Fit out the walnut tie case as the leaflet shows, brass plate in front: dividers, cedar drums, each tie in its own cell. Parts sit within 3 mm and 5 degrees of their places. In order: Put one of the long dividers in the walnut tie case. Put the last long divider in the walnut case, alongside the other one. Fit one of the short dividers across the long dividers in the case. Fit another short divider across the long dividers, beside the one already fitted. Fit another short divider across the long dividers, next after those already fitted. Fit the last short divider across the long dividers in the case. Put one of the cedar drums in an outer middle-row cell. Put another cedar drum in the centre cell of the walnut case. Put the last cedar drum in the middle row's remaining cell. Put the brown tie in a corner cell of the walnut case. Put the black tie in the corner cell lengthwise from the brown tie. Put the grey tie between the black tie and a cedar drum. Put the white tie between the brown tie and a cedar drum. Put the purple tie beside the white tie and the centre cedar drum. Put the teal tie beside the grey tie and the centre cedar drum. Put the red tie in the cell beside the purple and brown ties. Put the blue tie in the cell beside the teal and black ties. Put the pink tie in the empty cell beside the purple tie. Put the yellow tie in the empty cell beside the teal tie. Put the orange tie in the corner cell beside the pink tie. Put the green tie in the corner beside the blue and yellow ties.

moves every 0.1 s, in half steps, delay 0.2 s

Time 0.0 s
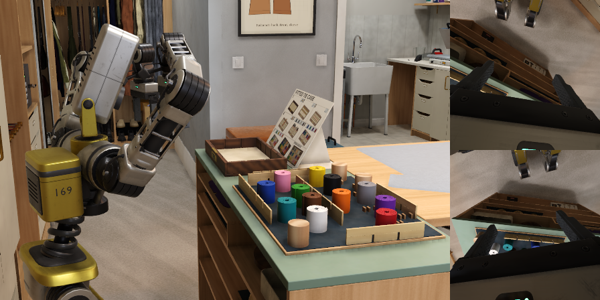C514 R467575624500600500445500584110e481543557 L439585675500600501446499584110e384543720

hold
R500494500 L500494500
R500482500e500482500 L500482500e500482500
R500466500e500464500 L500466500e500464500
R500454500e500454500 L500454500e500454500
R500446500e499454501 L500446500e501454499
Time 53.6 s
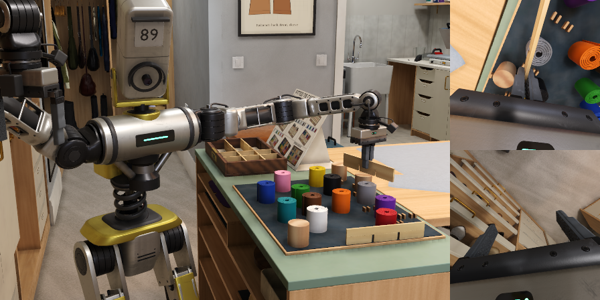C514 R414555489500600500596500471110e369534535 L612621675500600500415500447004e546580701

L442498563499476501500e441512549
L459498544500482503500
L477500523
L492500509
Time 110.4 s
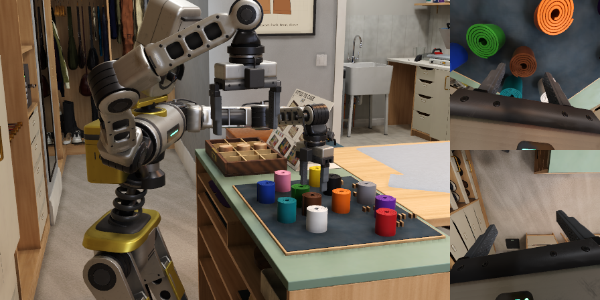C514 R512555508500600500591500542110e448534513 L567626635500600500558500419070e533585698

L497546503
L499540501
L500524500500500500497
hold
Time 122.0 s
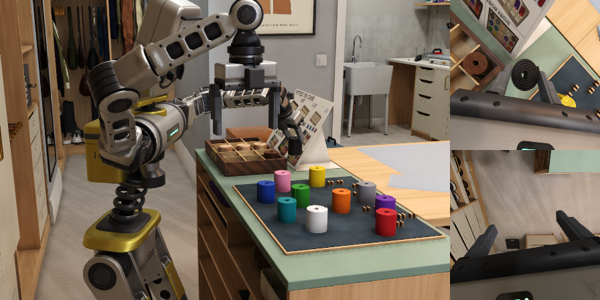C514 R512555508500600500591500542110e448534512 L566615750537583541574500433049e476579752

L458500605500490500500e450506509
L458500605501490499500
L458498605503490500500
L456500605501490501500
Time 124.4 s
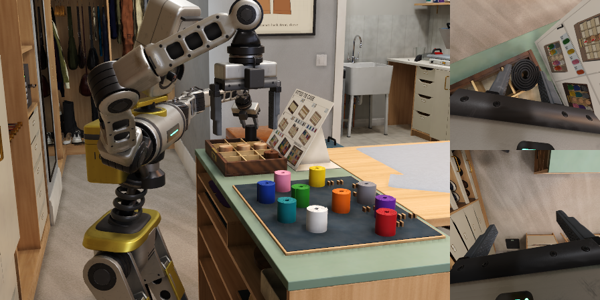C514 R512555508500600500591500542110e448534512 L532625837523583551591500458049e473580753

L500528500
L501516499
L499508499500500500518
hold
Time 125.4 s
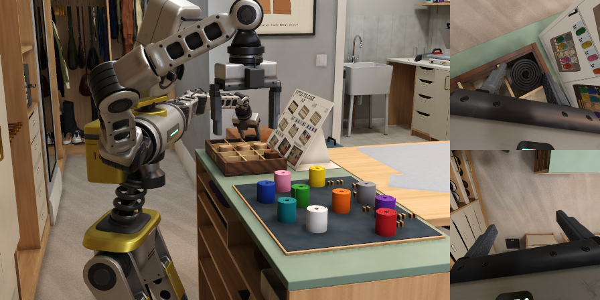C514 R512555508500600500591500542110e448534512 L532634837523583551591500458067e474581753

L517454462497502500500
L535468430497506500500
L544482411499508501500e461500505
L549494402499508501500e469504502
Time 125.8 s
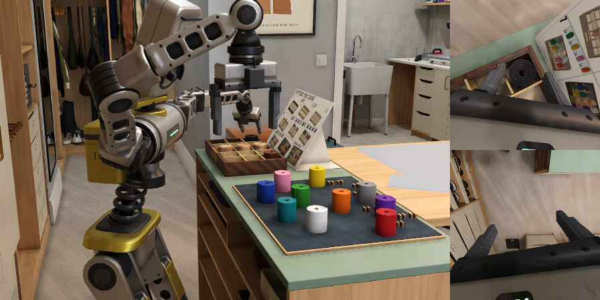C514 R512555508500600500591500542110e448534512 L534625832524583550590500457070e468579754

L549502399497508500500
L549504399496510502500
L547504398496510502500
L550502398496510502500
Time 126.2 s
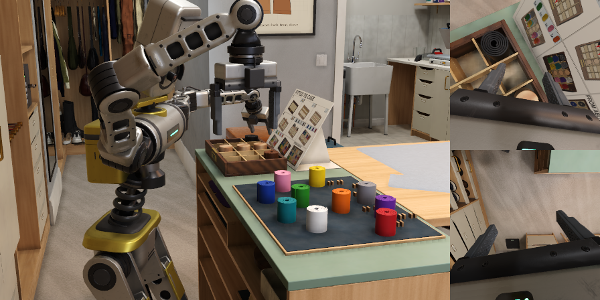C514 R512555508500600500591500542110e448534512 L544624811526584548588500452070e464579754

L549502399499508501500
L549502399499508501500
L549502399496508502500
L548500401496510502500
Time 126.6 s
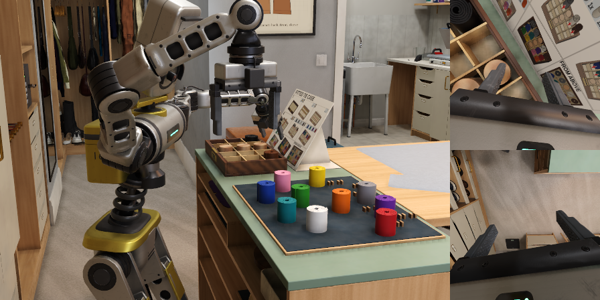C514 R512555508500600500591500542110e448534512 L555624790529585545584500446070e468579754

L549500399499510501500
L549500399499508501500
L549502399496508502500
L548502401496510502500
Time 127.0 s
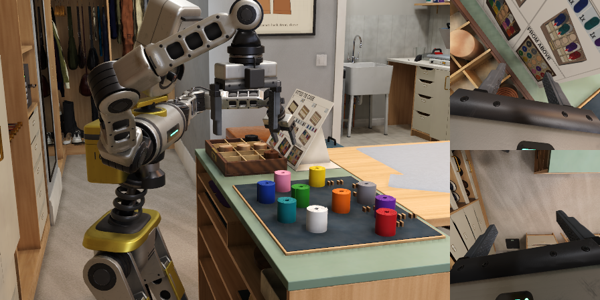C514 R512555508500600500591500542110e448534512 L565624768530586542581500441070e478580752

L548500401499510501500
L548500401499508501500e567502476
L547500398497508503500e568500472
L548500401499508501500e569498467
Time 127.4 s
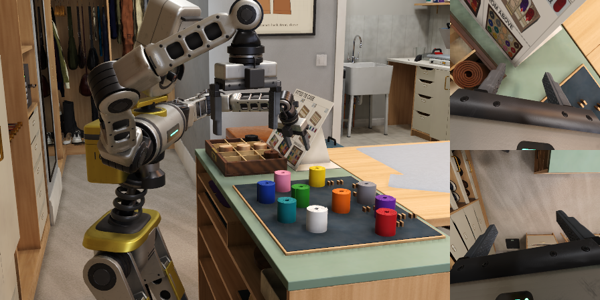C514 R512555508500600500591500542110e448534512 L575624747532587538576500436070e491581748

L548502401499508501500
L548500401497510500500
L548500401497510500500
L548500401499508501500
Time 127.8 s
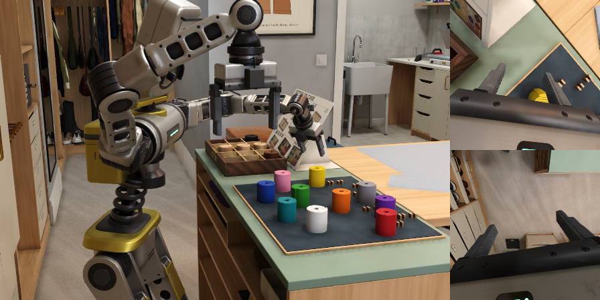C514 R512555508500600500591500542110e448534512 L585624725533588535573500431070e505581739

L549500399499508501500
L549500399499510501500
L548500401499510501500
L548500401499508501500
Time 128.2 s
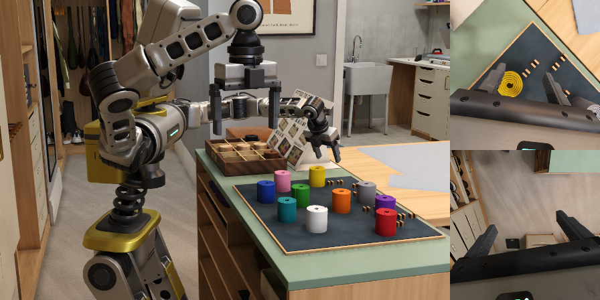C514 R512555508500600500591500542110e448534512 L596624704534588532568500427070e519582726

L548498401497508500500
L546498399497510500500
L548500401499510501500
L546502405499508501500
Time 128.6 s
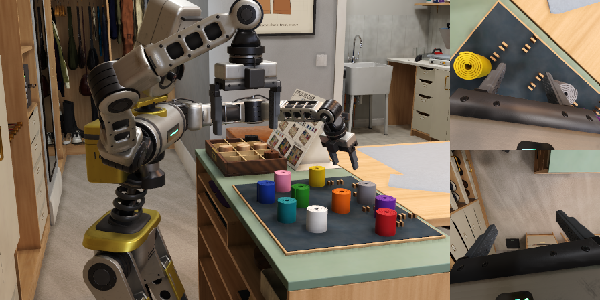C514 R512555508500600500591500542110e448534512 L606624682535589528563500422070e530582708

L536502423500506500500
L524502446499506499500
L513502474
hold
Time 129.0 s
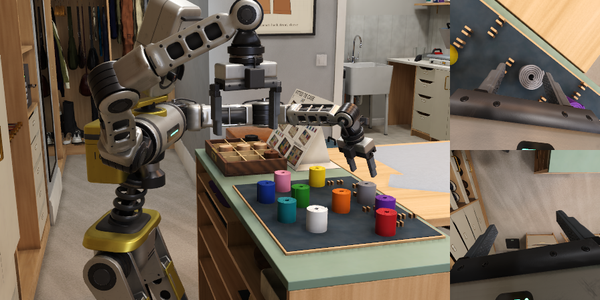C514 R512555508500600500591500542110e448534512 L614624664535590526559501419070e535581689

hold
hold
L499522501
L497544503500500500497
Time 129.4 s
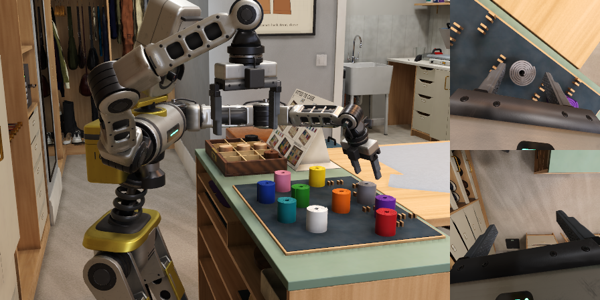C514 R512555508500600500591500542110e448534512 L615625662536590525558500418070e535581688

L497550503
L500538500500500500497
L500522500
L500508500500500500497
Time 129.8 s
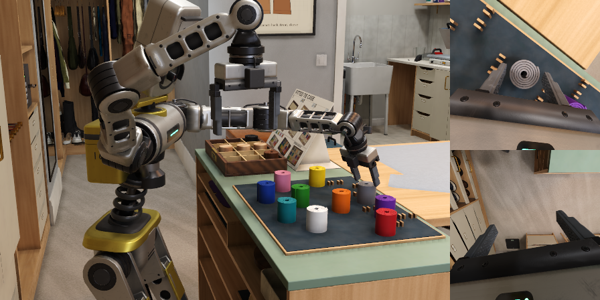C514 R512555508500600500591500542110e448534512 L615633662536590525558500418064e535585689

hold
L500500500500500500497
hold
L500500500500500500497
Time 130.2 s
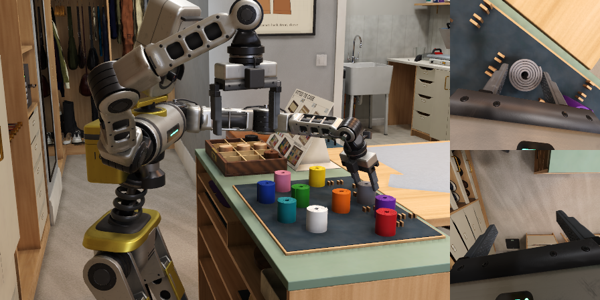C514 R512555508500600500591500542110e448534512 L615635662536590525558500418058e535586689

hold
hold
L500496500500500500497
L500474500
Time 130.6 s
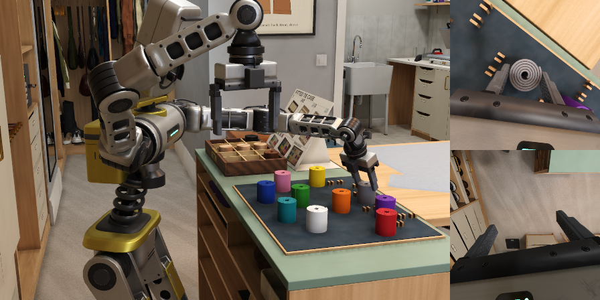C514 R512555508500600500591500542110e448534512 L615635662536590525558500418055e535586689

L499446501
L491422516500500500497
L482416535500498500500
L469434563500496500500
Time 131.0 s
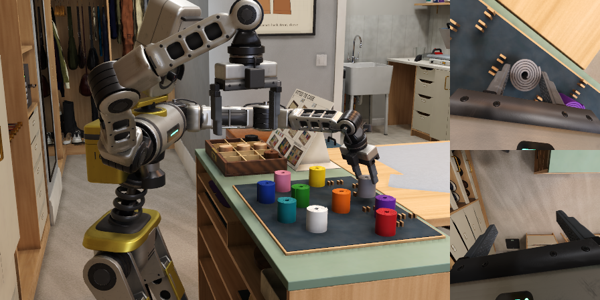C514 R512555508500600500591500542110e448534512 L614625664536590525558500418053e535581691

L457464585500494500497
L451486598500494500500
L450498600500494500500
L448502598500492503500e453502589
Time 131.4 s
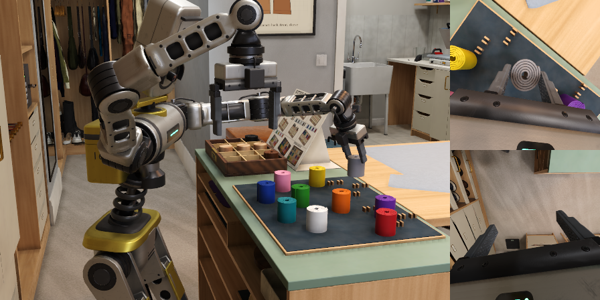C514 R512555508500600500591500542110e448534512 L606615680536590526561499420051e530578709

L448502598500492503497e450500581
L451500598500494500500e441500579
L450502600500494500500
L451498598500494500500
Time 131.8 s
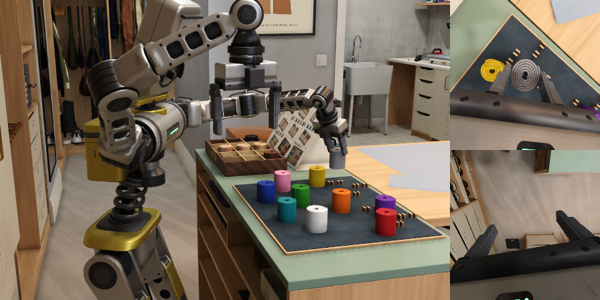C514 R512556508500600500591500542110e448534512 L595615701534590528564500424049e518579727

L448498598501494501500
L448502598500492503500
L449502597499492501500
L451500598500494500500
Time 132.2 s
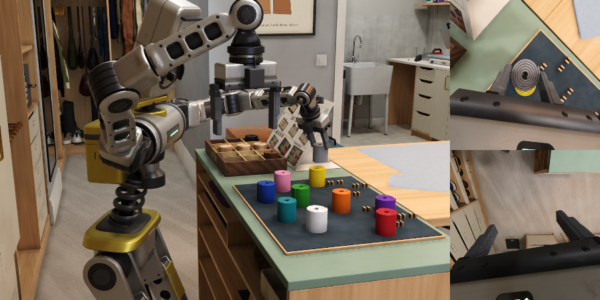C514 R512555508500600500591500542110e448534512 L584615722532590530568500427049e504579740

L450498600500494500500
L450500600500494500500
L449500597500492500500
L449500597501492501500
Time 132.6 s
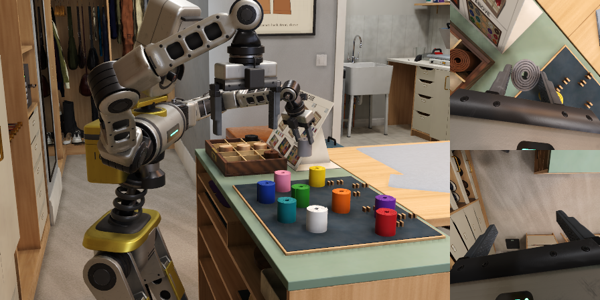C514 R512555508500600500591500542110e448534512 L573615743531590531571500430049e489580749

L451500598501494501500
L450500600500494500500
L448498598500494500500
L448498598500494500500
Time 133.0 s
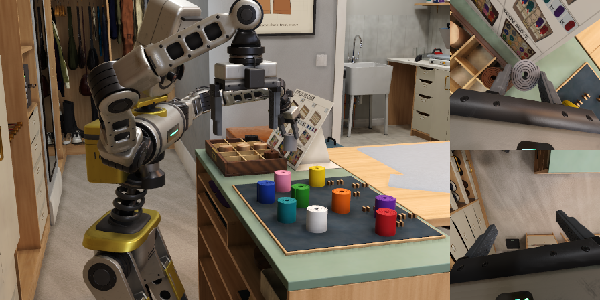C514 R512555508500600500591500542110e448534512 L563615764529590533575500433049e476579753

L451498598500492500500
L451500598500492500500e466506505
L451500598501494499500e470506503
L448500598501494499500e478504504
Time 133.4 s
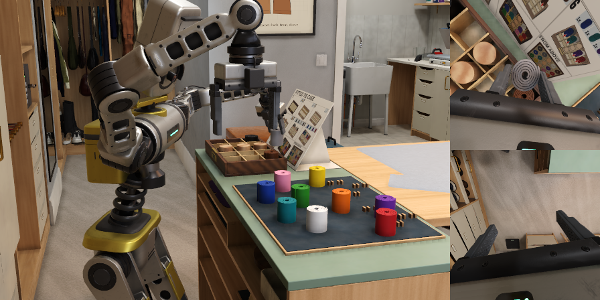C514 R512555508500600500591500542110e448534512 L552615785527590534578500437049e467579754

L449498597500492500500e489502501
L449500597501492501500
L453500592501494501500
L462502573
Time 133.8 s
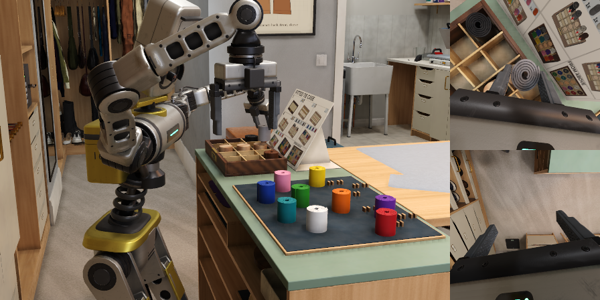C514 R512555508500600500591500542110e448534512 L541615806526590535581500441049e464580754

L475504550501496499500
L487502526
hold
hold
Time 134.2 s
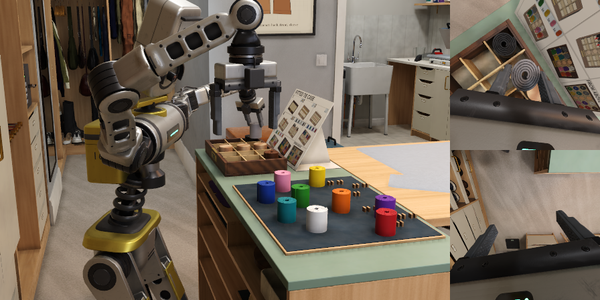C514 R512555508500600500591500542110e448534512 L535616818525590536582500443049e465580754

hold
hold
L503524505
L506548508
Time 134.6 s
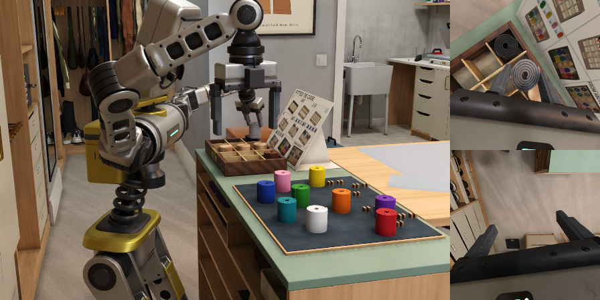C514 R512555508500600500591500542110e448534512 L535616818525590536582500443049e465580754

L506564505
L501568501
L500556500
L500538500
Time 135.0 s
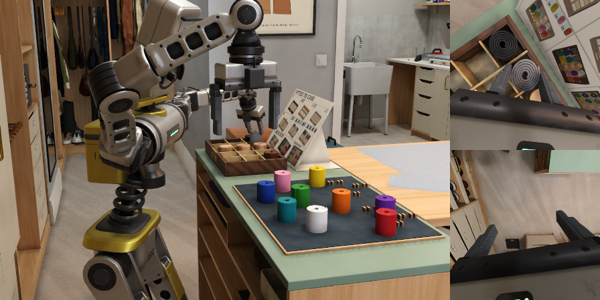C514 R512555508500600500591500542110e448534512 L536628819525590536583500444049e466580754

L500520500
L499510499500500500518
hold
hold
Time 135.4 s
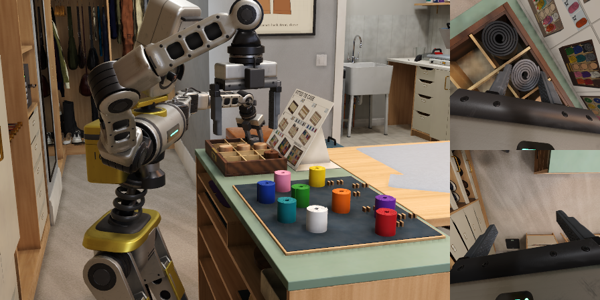C514 R512555508500600500591500542110e448534512 L536634819525590536582500443051e466580754

hold
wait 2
L500472500
L502448491499500501503
L507450456496502502500e480502504
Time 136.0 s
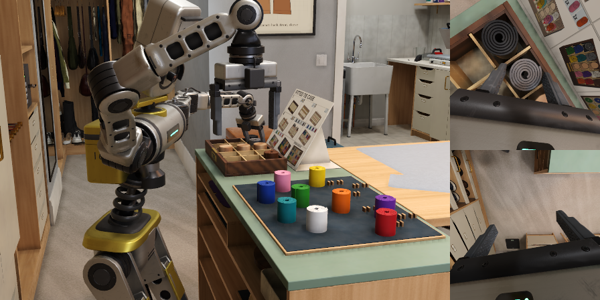C514 R512555508500600500591500542110e448534512 L536632819525590536582500443067e466580754

L512468417495502503500e467504501
L516486394495502503500e465502501
L516496386495502503500e473498500
L515502383493504505500e484498500
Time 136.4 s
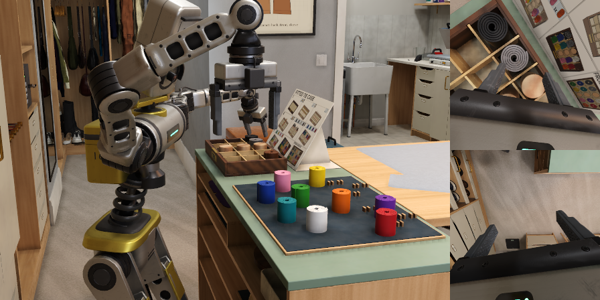C514 R512555508500600500591500542110e448534512 L538624804524591534582500442070e460580754

L515504383492504506500e494500500
L518504383492502506500
L518502383493502505500
L517502381493504505500
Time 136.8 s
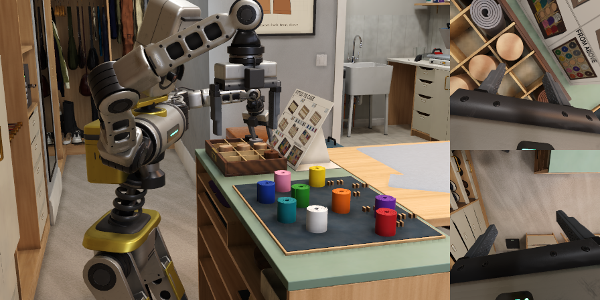C514 R512555508500600500591500542110e448534512 L542624780522593529581500441070e458580754

L515502383493504505500
L515502383493502505500
L517502384493502505500
L517502384492504506500
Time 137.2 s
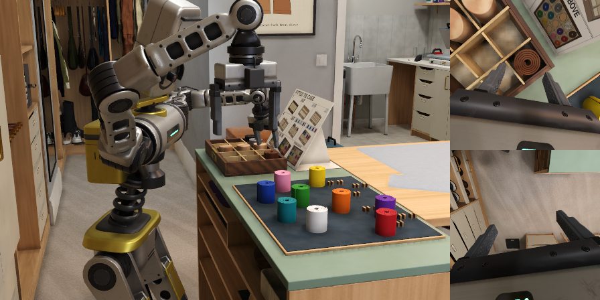C514 R512555508500600500591500542110e448534512 L545624755520595525579500439070e463579754

L517502384492504506500
L517502384493502505500
L517502384493502505500
L516500386495502506500
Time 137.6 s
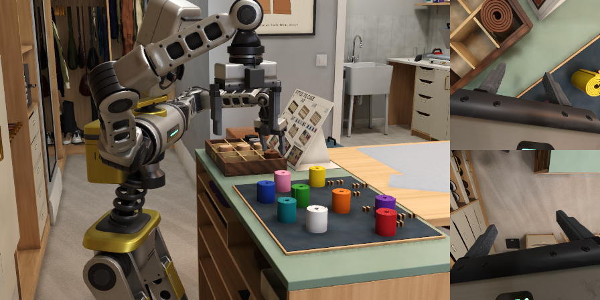C514 R512555508500600500591500542110e448534512 L548625731517596520578500438070e476580753

Re501500499 L516500386495504506500e580498472
L517500384493504505500
L517498384495502503500
L516502386493502505500
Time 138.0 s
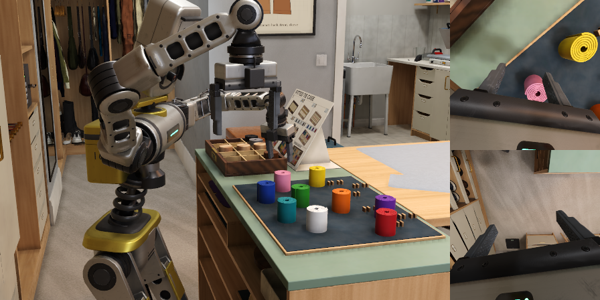C514 R512555508500600500591500542110e448534512 L552624706514598516577500436070e493580747

L517502387493504505500
L516500386493504505500
L516500386495502503500
Re500500500 L516500386495502503500e572494425
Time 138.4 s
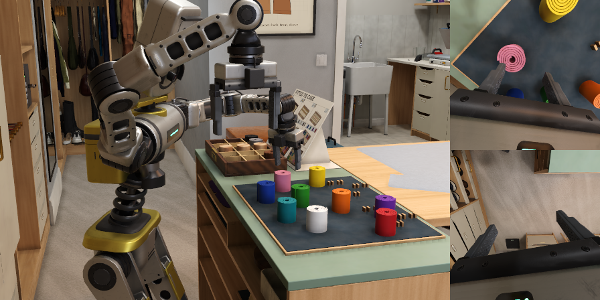C514 R512555508500600500591500542110e448534512 L555625681510599512575500434070e511580735

L516500386495504506500
L517500387493504505500
L516502386493502505500
L516500386493502505500
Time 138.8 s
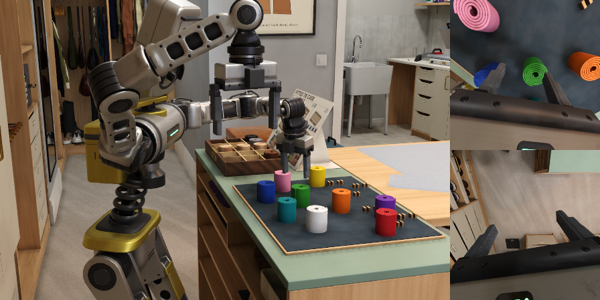C514 R512555508500600500591500542110e448534512 L559625657507599508574500433070e525580718

L517498384495504503500
L517500384495504503500
L516500386495502503500
L517500387495502503500
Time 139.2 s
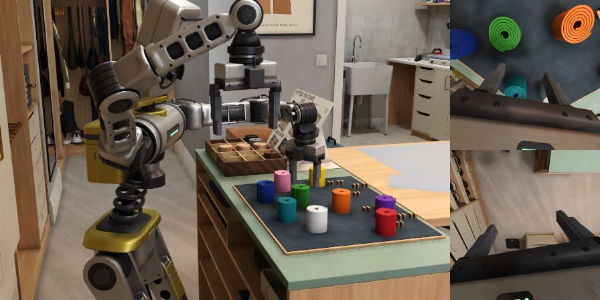C514 R512555508500600500591500542110e448534512 L562625632503600504573501431070e534580697

L517500393495502503500
L513504413495502503500
L509506439496502502500
L505506470
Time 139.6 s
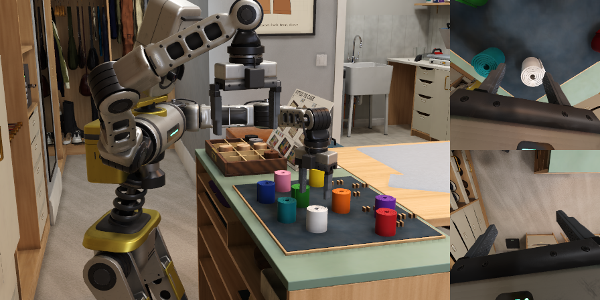C514 R512555508500600500591500542110e448534512 L565625610500600501572501430070e536579675

hold
hold
L501500501
L501502501
